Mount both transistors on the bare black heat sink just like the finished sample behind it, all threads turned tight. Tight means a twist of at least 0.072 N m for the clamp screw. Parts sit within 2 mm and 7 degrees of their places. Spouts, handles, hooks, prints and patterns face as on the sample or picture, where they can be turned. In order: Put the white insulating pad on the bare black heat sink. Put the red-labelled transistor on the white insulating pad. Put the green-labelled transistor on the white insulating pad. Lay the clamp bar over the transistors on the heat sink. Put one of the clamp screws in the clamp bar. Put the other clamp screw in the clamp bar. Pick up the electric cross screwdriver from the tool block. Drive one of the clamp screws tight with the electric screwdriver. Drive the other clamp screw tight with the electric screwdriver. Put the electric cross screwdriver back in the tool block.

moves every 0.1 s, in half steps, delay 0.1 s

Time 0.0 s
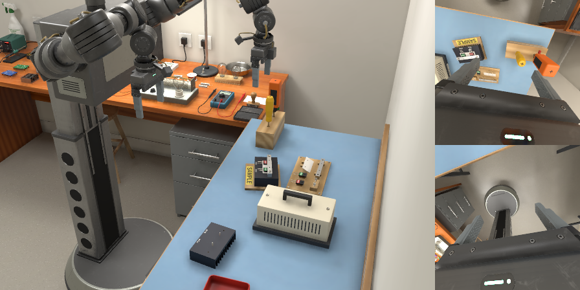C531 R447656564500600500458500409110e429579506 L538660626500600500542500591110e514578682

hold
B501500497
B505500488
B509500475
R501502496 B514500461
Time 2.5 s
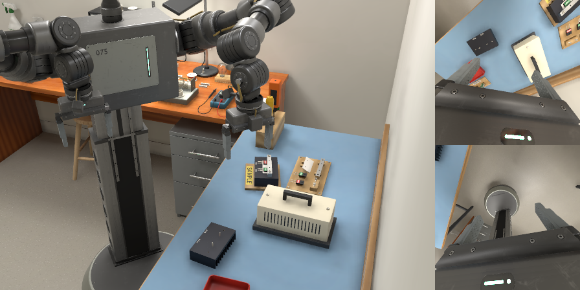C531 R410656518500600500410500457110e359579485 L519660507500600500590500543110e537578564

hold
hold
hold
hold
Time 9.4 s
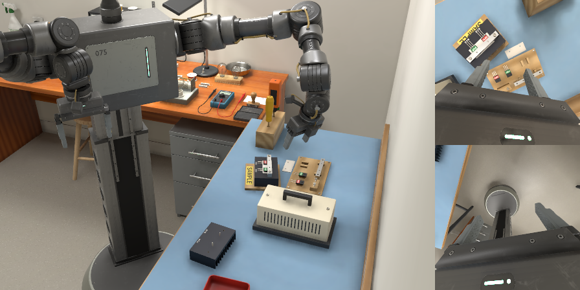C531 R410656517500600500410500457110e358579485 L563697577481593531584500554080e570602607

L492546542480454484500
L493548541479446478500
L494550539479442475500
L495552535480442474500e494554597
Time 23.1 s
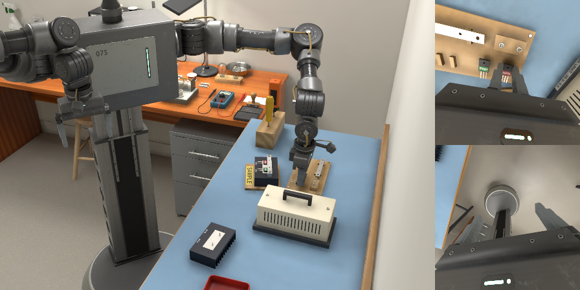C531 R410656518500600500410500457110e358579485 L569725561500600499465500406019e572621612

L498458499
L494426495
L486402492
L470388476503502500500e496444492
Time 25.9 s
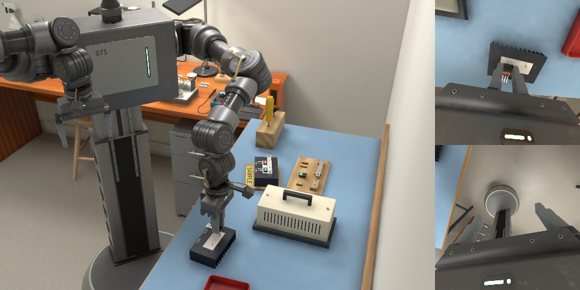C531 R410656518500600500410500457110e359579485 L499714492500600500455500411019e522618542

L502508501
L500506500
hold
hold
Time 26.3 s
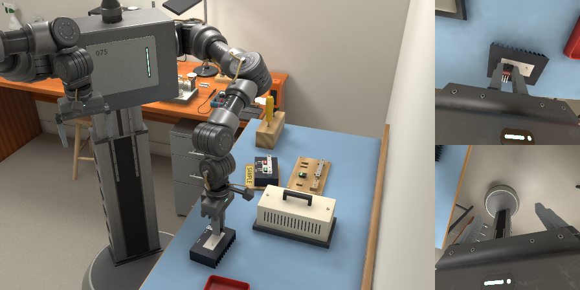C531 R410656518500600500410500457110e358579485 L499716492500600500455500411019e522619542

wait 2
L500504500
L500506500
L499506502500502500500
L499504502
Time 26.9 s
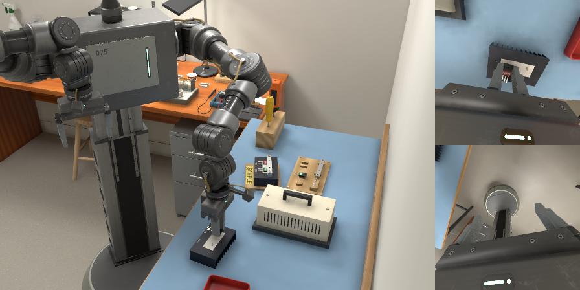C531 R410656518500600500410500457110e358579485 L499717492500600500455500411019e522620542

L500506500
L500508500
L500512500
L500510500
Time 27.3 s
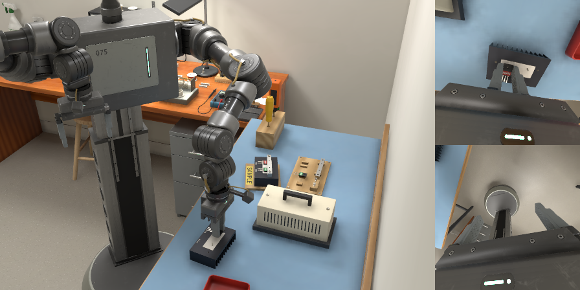C531 R410656518500600500410500457110e359579485 L499718492500600500454500411019e522620542

L500508500
L500504500500500500510
L500502500500500500508
hold
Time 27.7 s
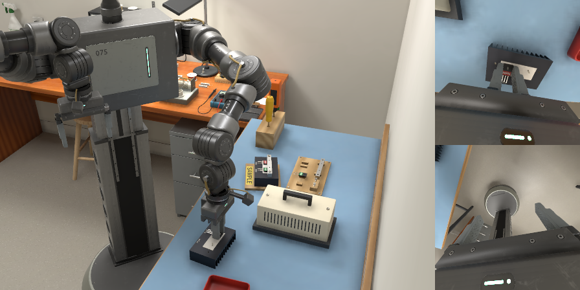C531 R410656518500600500410500457110e359579485 L499720492500600500454500411019e522622542

hold
hold
hold
L500482503
L500460503
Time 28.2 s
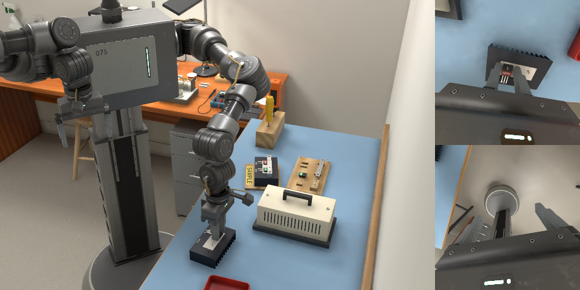C531 R410656518500600500410500457110e359579485 L499720492500600500454500411027e521622542

L507430508
L516412518500498500500
L537404540
L557410563502496501504
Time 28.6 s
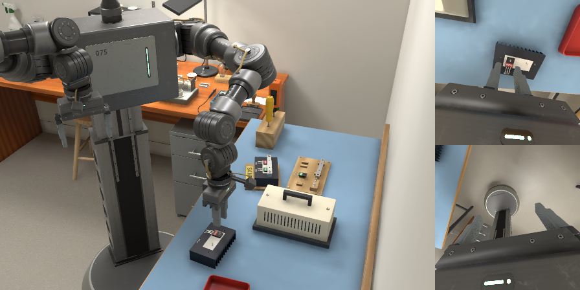C531 R410656517500600500410500457110e358579485 L501706495500600499455500411027e525614544

L575432583e591442578
L586456594502496501500
L591480601502496501500
L591492601500496500500
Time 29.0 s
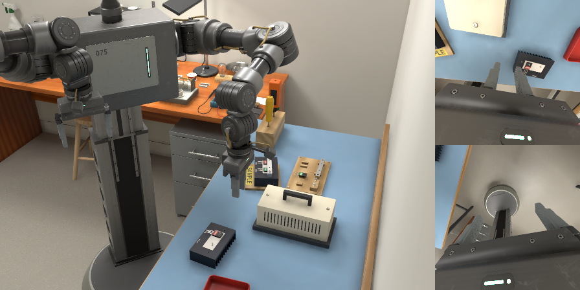C531 R410656518500600500410500457110e358579485 L516694511500600499457500410031e542602558

L592500602500496500500
L592500602502496501500e570496607
L592500602502496501500
L592500602501496498500
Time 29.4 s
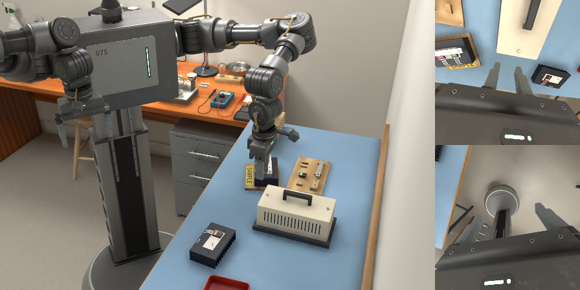C531 R410656518500600500410500457110e358579485 L534693530499600499459499409031e559602578

L591500601501494498500
L591502601
L591506601500496500500
L589516600500496500500e524518617
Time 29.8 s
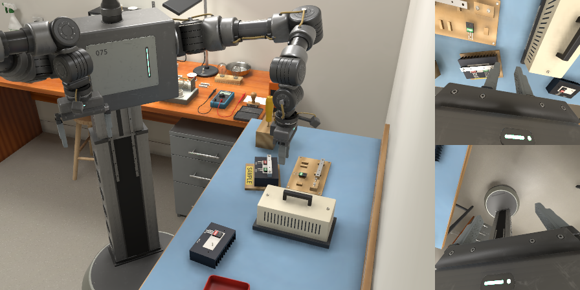C531 R410656518500600500410500457110e358579485 L553693550500600500462500407031e569603602

L585538596e515528599
L578560585501496498500e511536583
L560584566e507544555
L540594542e504548524
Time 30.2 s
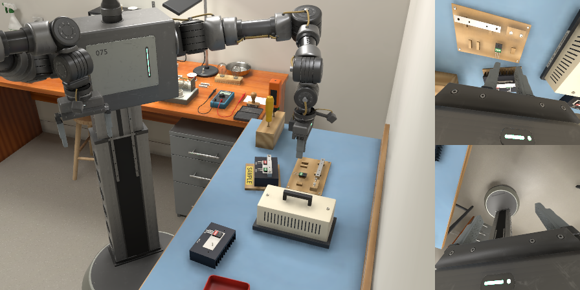C531 R410656518500600500410500457110e358579485 L570704569500600500465500406031e573611625

L521582522e502546504
L508562509500498500500
L502538501
L499522502
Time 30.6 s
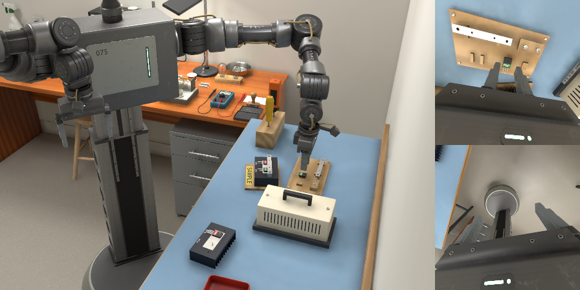C531 R410656518500600500410500457110e359579485 L573717572500600500465500406031e573617625

hold
hold
L500500500
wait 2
L498514499
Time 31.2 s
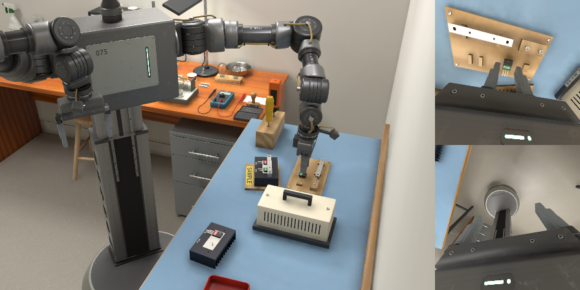C531 R410656518500600500410500457110e359579485 L573719572500600500465500406031e573618625

L498526499
L500532500500502500500
L501528498
L501518498
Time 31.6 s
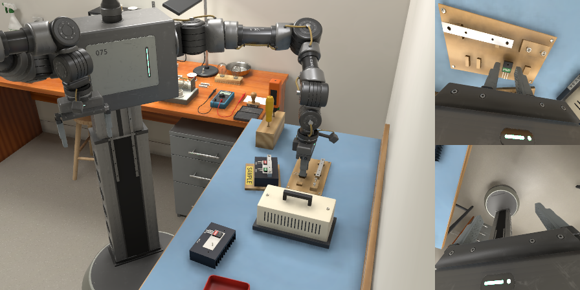C531 R410656518500600500410500457110e359579485 L573723572500600500465500406031e573620623

hold
hold
L499498502500500500484
hold
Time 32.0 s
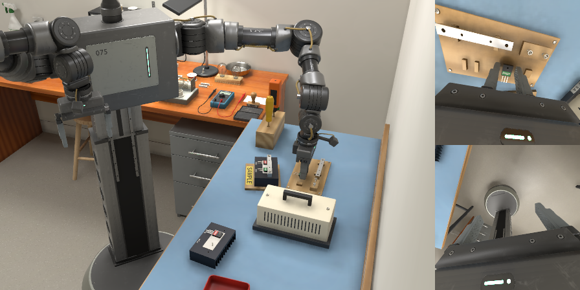C531 R410656518500600500410500457110e359579485 L573725572500600500465500406031e573621622

hold
hold
hold
hold
L498482499500500500495
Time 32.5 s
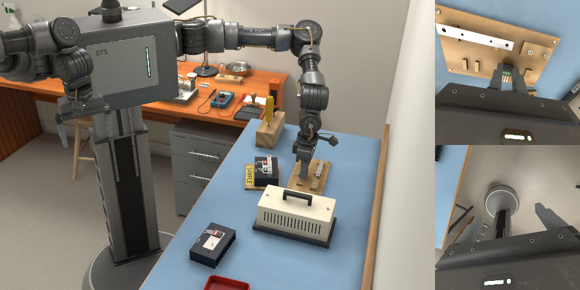C531 R410656518500600500410500457110e359579485 L573725572500600500465500406019e573621623

L498462499
L495432493
L488410490
L473394473500502500500
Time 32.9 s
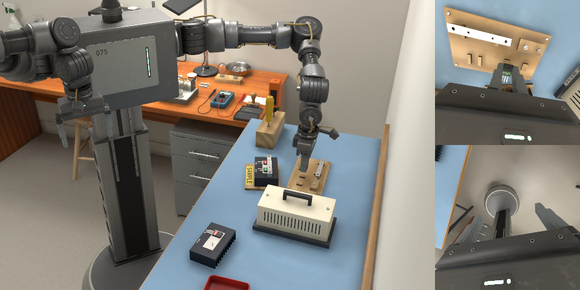C531 R410656518500600500410500457110e359579485 L572716572500600500465500406019e573619625

L454394458e495448471
L434408435
L420432421502504501500e486442412
L407460408e481454393
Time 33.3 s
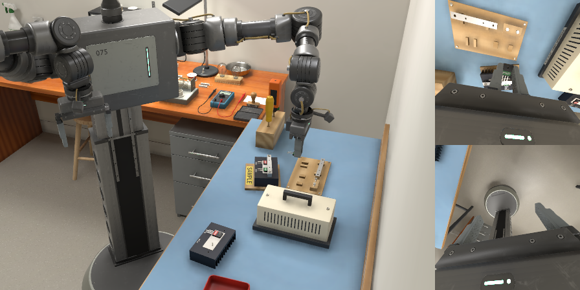C531 R410656518500600500410500457110e359579485 L563697562500600499464499407019e573609621

L404480405500504500500e471464379
L401494403500504500500
L404498403
L407500402499504502500
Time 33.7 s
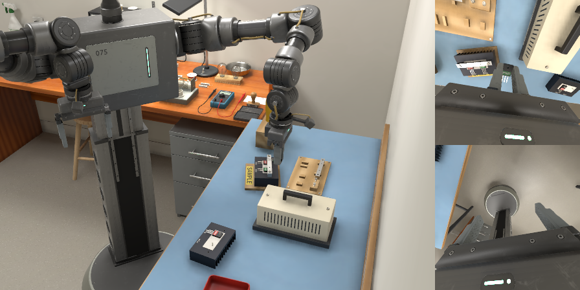C531 R410656518500600500410500457110e359579485 L544693544500600500461500408019e567602598

L408500398499504502500
L409500396500504500500e433496385
L410500395500504500500e423494388
L416500394500504500500
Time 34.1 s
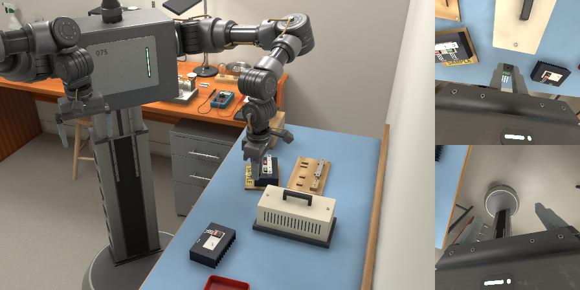C531 R410656518500600500410500457110e359579485 L526693524500600500459500409019e556602575

L417500393499504502500
L418502391497504500500
L420510392
L423526395498502499500
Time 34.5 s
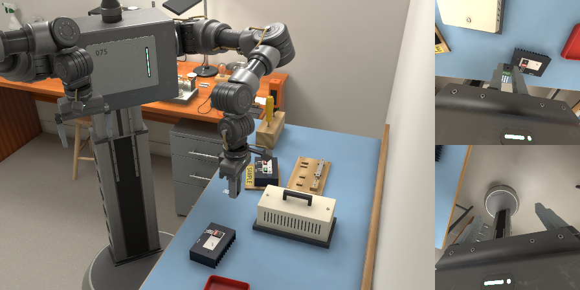C531 R410656518500600500410500457110e359579485 L507694500499600500456500410019e534603551

L428544401500504500500
L444564422
L461576443
L481572469
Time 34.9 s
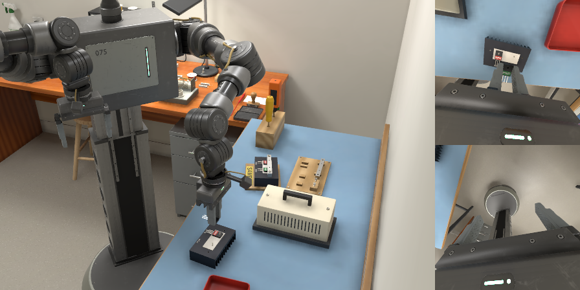C531 R410656517500600500410500457110e359579485 L496703485499600501455501411019e517610540

L494554488
L503532500
L502518501
L502512501
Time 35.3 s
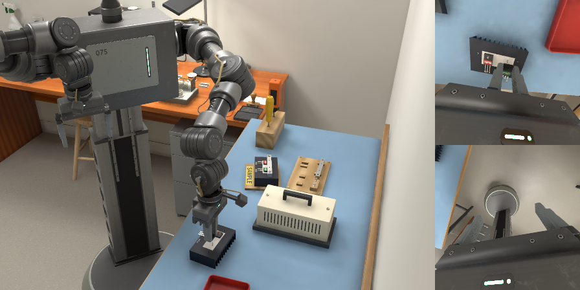C531 R410656518500600500410500457110e359579485 L494713482499600500455500411019e510619537

L500510500
L500508500
L502508501
L502508501
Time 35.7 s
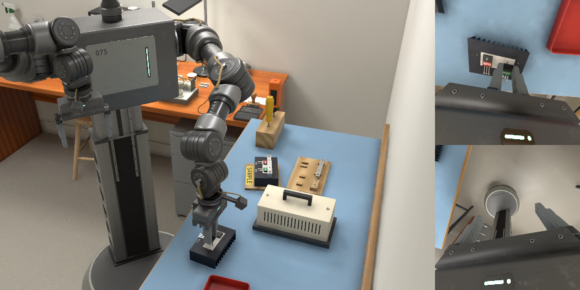C531 R410656518500600500410500457110e359579485 L494715482499600500455500411019e510621537

L502508501
L500506500
hold
hold
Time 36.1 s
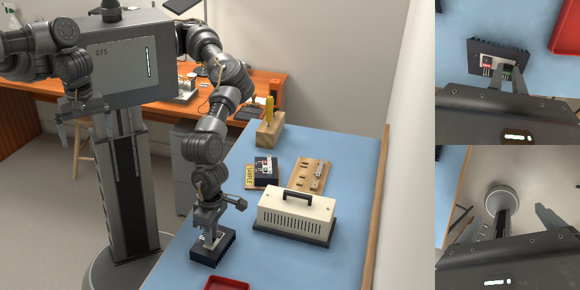C531 R410656518500600500410500457110e359579485 L494716482499600500455500411019e510622537

hold
L502502501
L502504501
L502506501
L500506500
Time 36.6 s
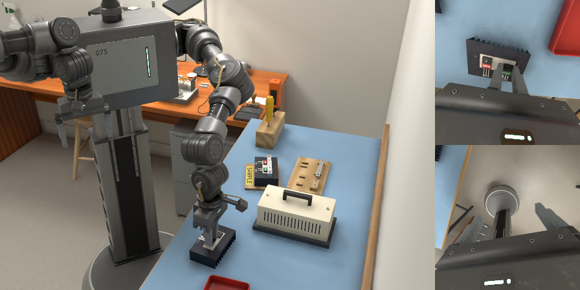C531 R410656518500600500410500457110e359579485 L494717482499600500455500411019e509622537

L500506500500502500500
L499506502
L500508500
L500508500
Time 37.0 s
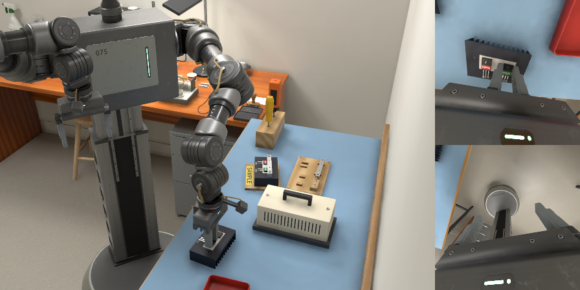C531 R410656518500600500410500457110e359579485 L494718483499600500454500411019e509623537

L500508500
L500506500
L500506500498500499510
L500502500500500500508
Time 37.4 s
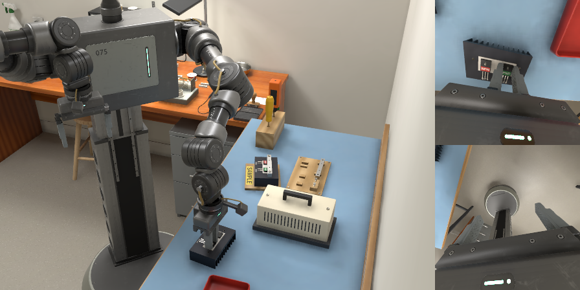C531 R410656518500600500410500457110e359579485 L494720482499600500454500411019e509624537

hold
L500500500500500500500
hold
hold
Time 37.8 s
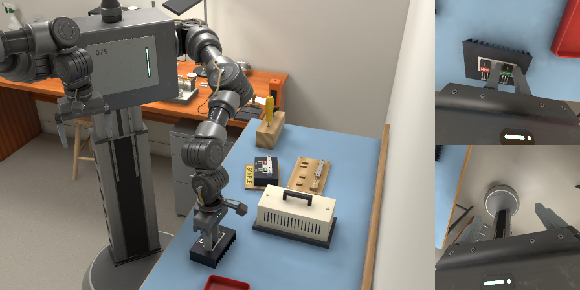C531 R410656518500600500410500457110e359579485 L494720482500600500454500411027e509624536

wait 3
L500480503
L502458504
L508430509500506500500
L518414519500512500500
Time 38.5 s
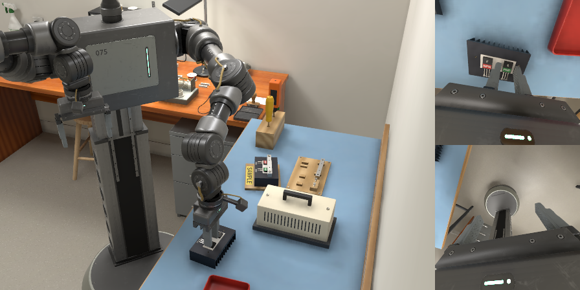C531 R410656517500600500410500457110e359579485 L494715483500600500454500411027e510622537

L539402541500520500500
L560408563500526500500
L581430585502532501500
L592456599502536501500e609446582
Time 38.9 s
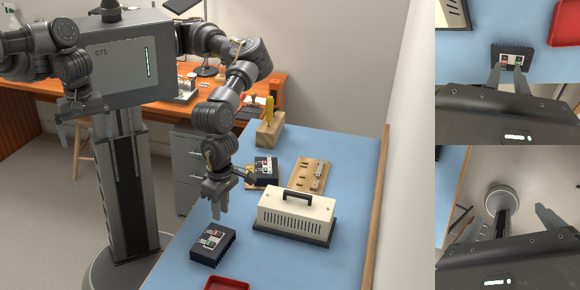C531 R410656518500600500410500457110e358579485 L505696494500600500439500421027e528605547

L596480605502538501500
L597494606500540500500
L597500603500542500500
L594500601500542500500
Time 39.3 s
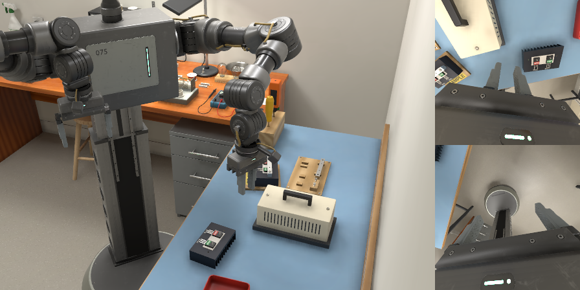C531 R410656518500600500410500457110e359579485 L522693511500600499422499437027e544600560

L591500598503542500500
L589500597503542500500e559488599
L589500594501542498500e552488601
L589500594500542500500e547494604
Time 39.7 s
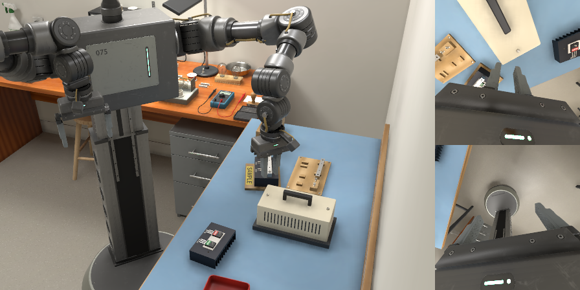C531 R410656518500600500410500457110e359579485 L540693531500600500408500462027e559598580

L587500596500542500500e542500605
L589500597500542500500e538508610
L592500599500542500500e534522614
L594502601501542498500e528528615
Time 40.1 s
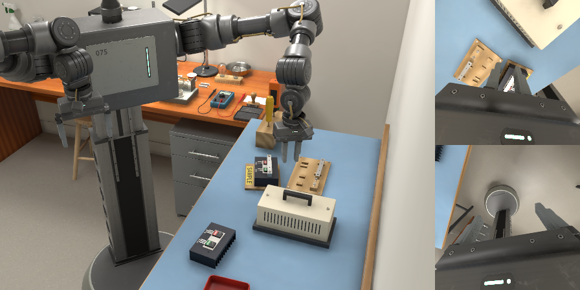C531 R410656518500600500410500457110e358579485 L558693549500600499401500490027e568598601

L597506603501540498500e519528610
L595512602501540498500e512524604
L591534598500536500500e507538590
L582556589500532500500e505552573
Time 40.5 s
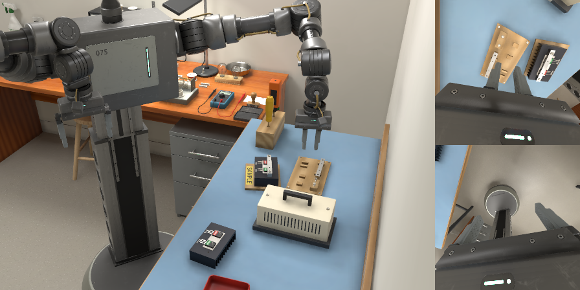C531 R410656518500600500410500457110e358579485 L576695569500600500401500517027e572603623

L565582570501528498500e504556547
L545592546501522498500e504556521
L524584524501514498500e503548502
L510564510
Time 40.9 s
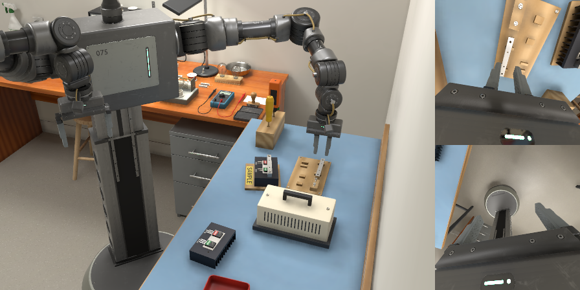C531 R410656518500600500410500457110e358579485 L588711582499600500406499533027e573614634

L502542501
L500524500
L500510500
hold
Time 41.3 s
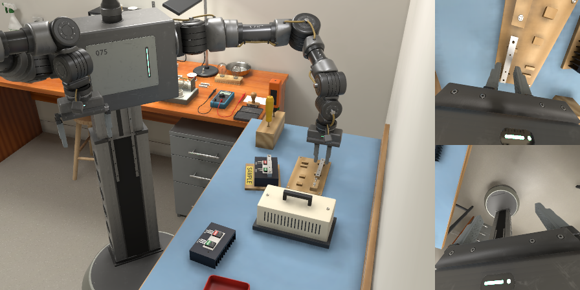C531 R410656518500600500410500457110e359579485 L589719583500600500406500535027e573618632

L498500499
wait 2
L498512499
L498526499
Re502500501 L498532499e499520494
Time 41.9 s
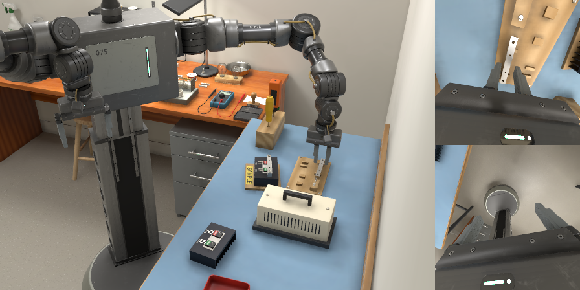C531 R410656518500600500410500457110e359579485 L589720582500600500406500535027e573619632

L498528499
L500518500
L500506500
hold
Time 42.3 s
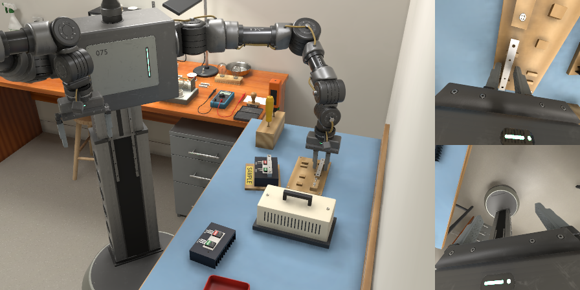C531 R410656518500600500410500457110e359579485 L589725582500600500406500535027e573622631

L499498502500500500481
hold
hold
hold
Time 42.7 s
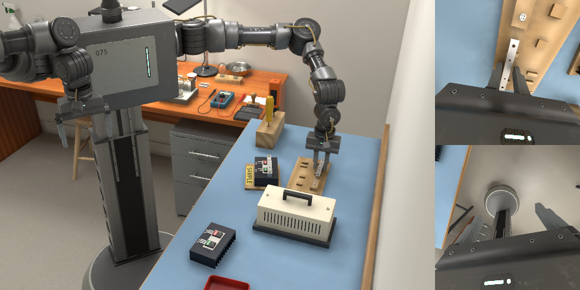C531 R410656518500600500410500457110e359579485 L589725582500600500406500535016e573622631

hold
hold
L500482500500500500495
L498458499
L492426494
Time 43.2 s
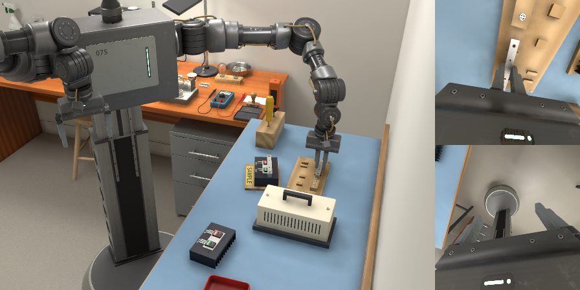C531 R410656518500600500410500457110e359579485 L589723582500600500406500535013e573622631

L484402485500502500500
L465388470
L445390451500504500500
L424412429e500450452
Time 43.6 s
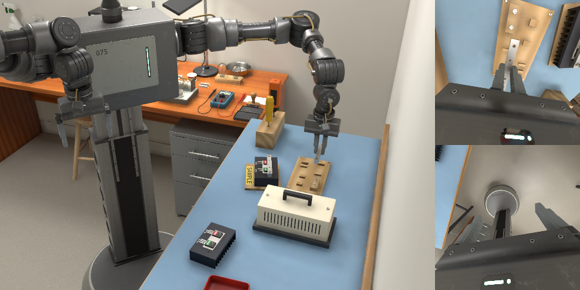C531 R410656518500600500410500457110e359579485 L584704578500600499407500535013e573616635

L406438412502504501500e498444422
L397466405e493446397
L394486405502504501500e488462390
L395496403e482474385
